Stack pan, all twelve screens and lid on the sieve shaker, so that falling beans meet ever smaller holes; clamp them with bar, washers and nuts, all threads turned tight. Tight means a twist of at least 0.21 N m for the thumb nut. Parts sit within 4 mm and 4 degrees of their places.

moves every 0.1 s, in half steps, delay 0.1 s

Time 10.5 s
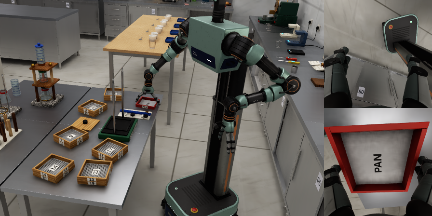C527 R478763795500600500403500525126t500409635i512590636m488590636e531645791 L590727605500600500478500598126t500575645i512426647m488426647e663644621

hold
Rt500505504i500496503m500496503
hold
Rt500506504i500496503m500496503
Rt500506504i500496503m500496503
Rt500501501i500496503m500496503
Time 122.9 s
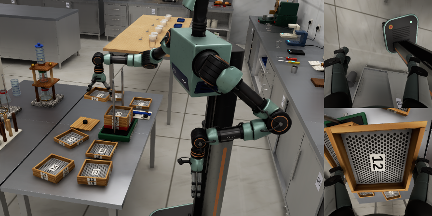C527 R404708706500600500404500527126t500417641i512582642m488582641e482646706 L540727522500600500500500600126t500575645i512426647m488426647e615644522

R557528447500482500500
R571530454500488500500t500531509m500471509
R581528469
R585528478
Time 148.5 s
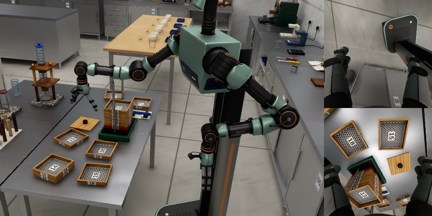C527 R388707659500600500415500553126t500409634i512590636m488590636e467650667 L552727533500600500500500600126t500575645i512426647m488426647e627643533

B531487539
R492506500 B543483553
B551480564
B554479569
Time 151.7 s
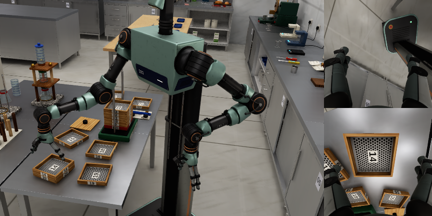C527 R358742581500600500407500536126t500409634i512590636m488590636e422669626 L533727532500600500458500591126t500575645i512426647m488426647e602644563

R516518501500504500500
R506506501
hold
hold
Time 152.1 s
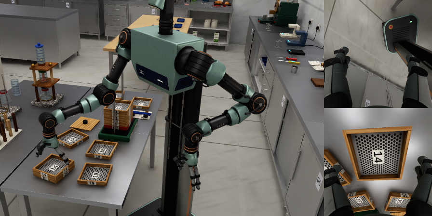C527 R362747581500600500408500539126t500409634i512590636m488590636e425671627 L533727532500600500458500591126t500575645i512426647m488426647e602644563

hold
R500510502
R500524502500500502500
R500532500
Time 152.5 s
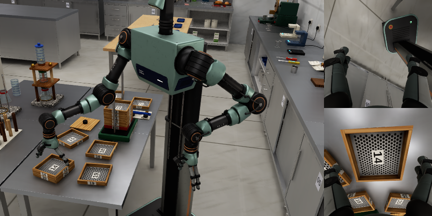C527 R362749582500600500408500538126t500409634i512590636m488590636e425671626 L533727532500600500458500591126t500575645i512426647m488426647e602644563

R500534500
R500532500
R500526502
R502514502
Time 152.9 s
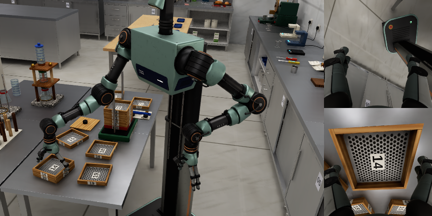C527 R362756581500600500408500539126t500409634i512590636m488590636e423670624 L533727532500600500458500591126t500575645i512426647m488426647e602644563

hold
hold
hold
Rt500503503i500493505m500494504
hold
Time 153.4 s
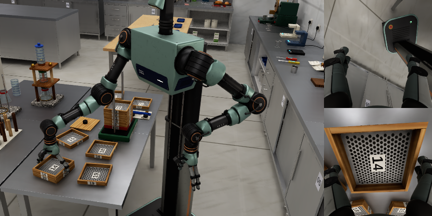C527 R362758581499600500408500538126t500409634i512590636m488590636e423669623 L533727532500600500458500591126t500575645i512426647m488426647e602644563

Rt500503503i500493504
Rt500505504i500493504m500495503
Rt500506504i500499501m500496503
Rt500502501m500496503
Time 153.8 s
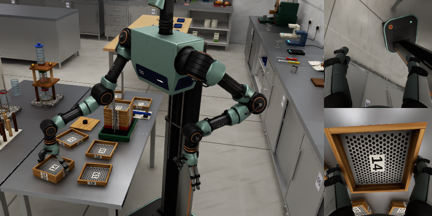C527 R362757582499600500408500538126t500413638i512583641m488584641e423669623 L533727532500600500458500591126t500575645i512426647m488426647e602644563

Rt500507503i500495502m500498501
Rt500518508i500484507m500488505
Rt500530510i500475508m500478507
Rt500533511i500473509m500475508
R502490502
R500468502
R494444511
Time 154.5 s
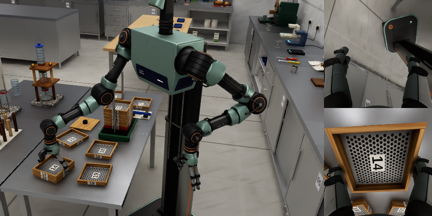C527 R362757582500600500408500538126t500417640i512581642m488581642e423669624 L533727532500600500458500591126t500575645i512426647m488426647e602644563

R486424528500496500500
R478418546500492500500
R469420559500488500500
R465424566500488498500
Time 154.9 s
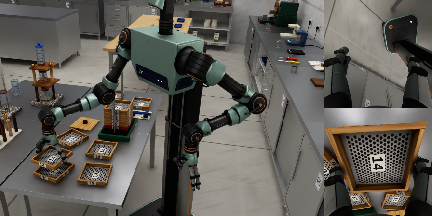C527 R359743587499600500407499536126t500417640i512581642m488581642e424671631 L533727532500600500458500591126t500575645i512426647m488426647e602644563

R463426568500488498500
R463428566500488500500
R465428566500488500500
R467428566500488500500
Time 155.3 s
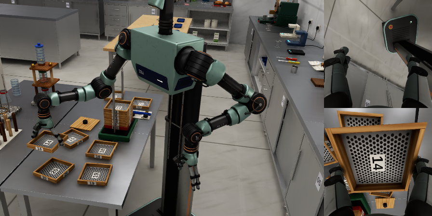C527 R351728600500600500404500527126t500417640i512581642m488581642e417668645 L533727532500600500458500591126t500575645i512426647m488426647e602644563

R465428566500488500500
R465426566500488500500
R465426564500490500500
R465428564500490500500t500530510i500473509
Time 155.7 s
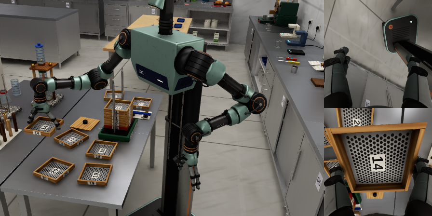C527 R343713614500600500402500518126t500417640i512581642m488581642e410660658 L533727532500600500458500591126t500575645i512426647m488426647e602644563

R468432561500488500500
R472440553500490500500
R481454541500494500500
R489472524500496500500
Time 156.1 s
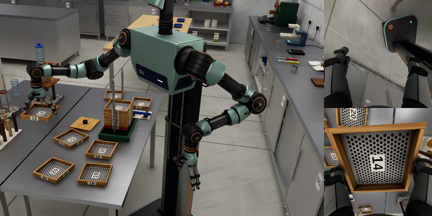C527 R336699627500600499401500511126t500417640i512581642m488581642e404650668 L533727532500600500458500591126t500575645i512426647m488426647e602644563

hold
R502496500
hold
hold
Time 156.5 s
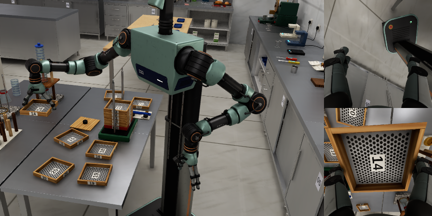C527 R334696630500600499400500509126t500417640i512581642m488581642e403647670 L533727532500600500458500591126t500575645i512426647m488426647e602644563

hold
B497501499
B489502495
B477505490
B465508485
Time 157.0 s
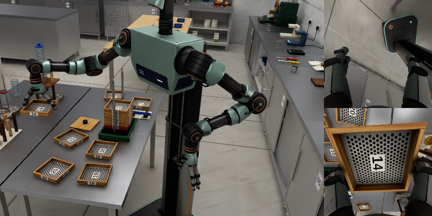C527 R335697631500600500400500509126t500417640i512581642m488581642e404647671 L534727532500600500458500591126t500575645i512426647m488426647e603644563

B454510480
B445512476
Rt500529509i500472509m500476508 B439514473
B437515473
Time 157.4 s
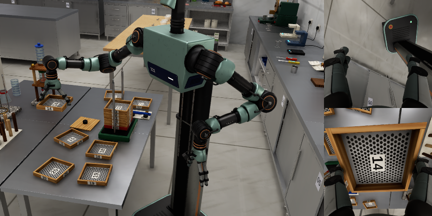C527 R354696650500600500401500515126t500417640i512581642m488581642e425647687 L546727540500600500464500593126t500575645i512426647m488426647e618643567

B437515472
B437515472
B441514473
B448512477
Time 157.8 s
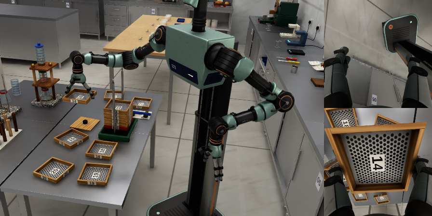C527 R383696676500600500403500523126t500416640i512581642m488581642e457647705 L566727550500600500471500596126t500575645i512426647m488426647e638644571

B455510480
B467507485
B478505490
B489503495
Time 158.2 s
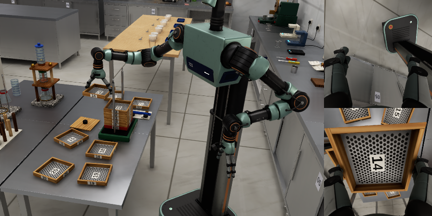C527 R407695693499600499404499529126t500416640i512581642m488581642e480647718 L581727556500600500477500597126t500575645i512426647m488426647e654644572

hold
hold
hold
hold
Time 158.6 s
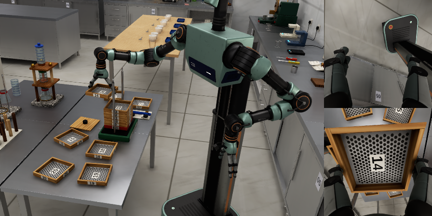C527 R409696694500600499405500530126t500416640i512581642m488581642e484647719 L582727556500600500478500598126t500575645i512426647m488426647e656644572

hold
hold
hold
hold
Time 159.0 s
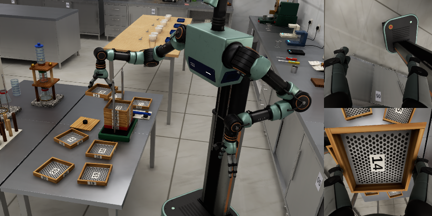C527 R409696694500600499405500530126t500416640i512581642m488581642e484647719 L582727557500600500478500598126t500575645i512426647m488426647e656644572

hold
R517508506500490500500
R536518512500482500500
R558528509502480500500
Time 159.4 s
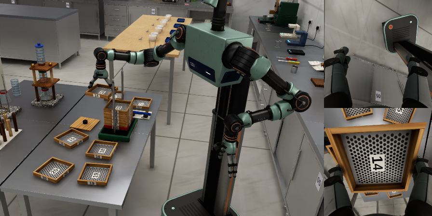C527 R410697695500600499404500527126t500416640i512581642m488581642e485647720 L582727556500600500478500598126t500575645i512426647m488426647e656644572

R574536500500484500500
R582542491500490500500
R579540487
R569534486
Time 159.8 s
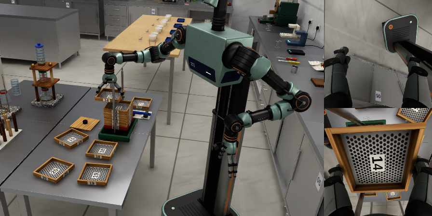C527 R423705695500600500401500516126t500416640i512581642m488581642e494645731 L582727557500600500478500598126t500575645i512426647m488426647e656644572

R549524490
R528512496
R511502498
hold
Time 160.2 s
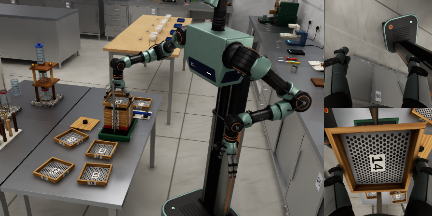C527 R434711693499600500401499516126t500416640i512581642m488581642e500642736 L582727556500600500478500598126t500575645i512426647m488426647e656644572

hold
Rt500528510i500471509
hold
hold
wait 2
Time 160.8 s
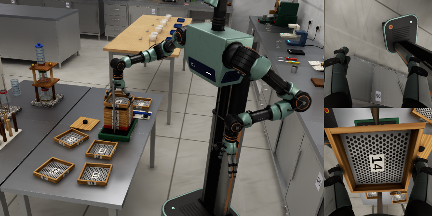C527 R434711693500600500401500516126t500415639i512580643m488580642e500642737 L582727556500600500478500598126t500575645i512426647m488426647e656644572

hold
R500498498
Ri500473508m500479507
R500498498
hold
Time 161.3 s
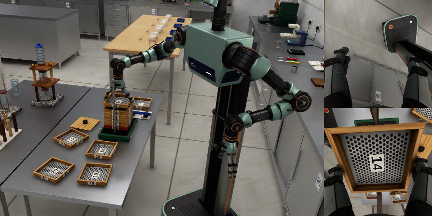C527 R434711693500600500401500516126t500415639i512580643m488580642e500642736 L582727556500600500478500598126t500575645i512426647m488426647e656644572

hold
R500504500
R500510500
R502514500
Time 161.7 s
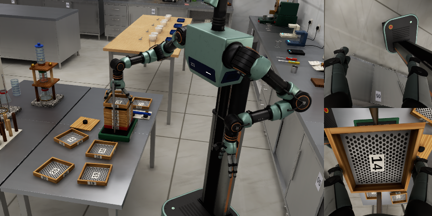C527 R434712693500600500401500516126t500415639i512580643m488580642e500643736 L582727556500600500478500598126t500575645i512426647m488426647e656644572

R502512500
R502510500
R500506498
R500506498
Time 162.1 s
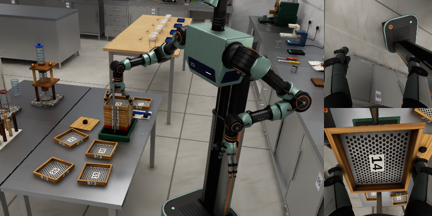C527 R434715693500600500401500516126t500415639i512580643m488580642e501646734 L582727556500600500478500598126t500575645i512426647m488426647e656644572

R500506498
R502504500
hold
hold
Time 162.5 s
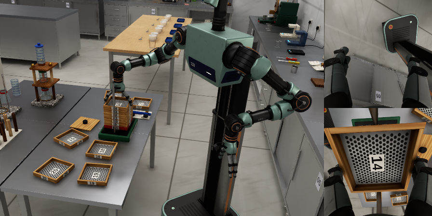C527 R434716693499600500401499516126t500415639i512580643m488580642e502647733 L583727556500600500478500598126t500575645i512426647m488426647e656644572

hold
hold
R500498500500500500500
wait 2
Rt500531510
hold
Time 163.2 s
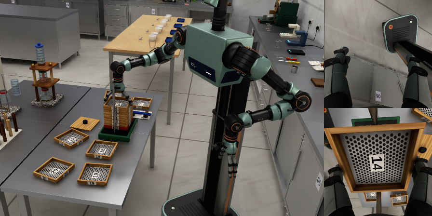C527 R434716693499600500401499516126t500416639i512580643m488580642e502647734 L582727556500600500478500598126t500575645i512426647m488426647e656644572

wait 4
Rt500515506i500487505m500490504
R502502498500500498500t500501500i500500501m500500501
Rt500499499i500501499m500501499
Rt500498498i500502498m500502498
Rt500497498i500502498m500502498
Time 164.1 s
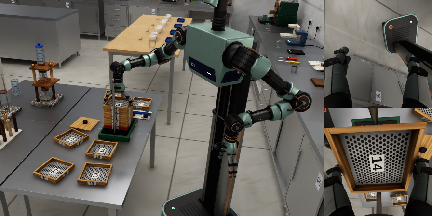C527 R434716693499600500401499516126t500414638i512583641m488583641e502647733 L582727556500600500478500598126t500575645i512426647m488426647e656644572

R502500500t500494495i500506495m500507495
Rt500495497i500507496m500508495
Rm500505497
Rt500499500
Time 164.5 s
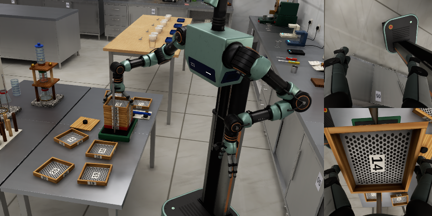C527 R434717693500600500401500516126t500408634i512589637m488589636e502648733 L582727556500600500478500598126t500575645i512426647m488426647e656644572

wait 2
Rm500501500
R502484498
R502460498
R491440504500504500500
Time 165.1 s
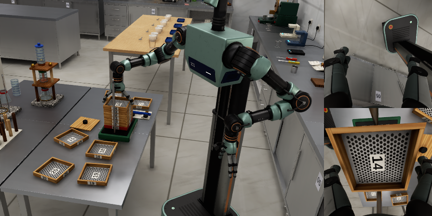C527 R434714693500600500401500516126t500408634i512591636m488591636e501647734 L582727556500600500478500598126t500575645i512426647m488426647e656644572

R474432509500512500500
R454432512500520500500
R441434516500526500500
R435434518500528500500
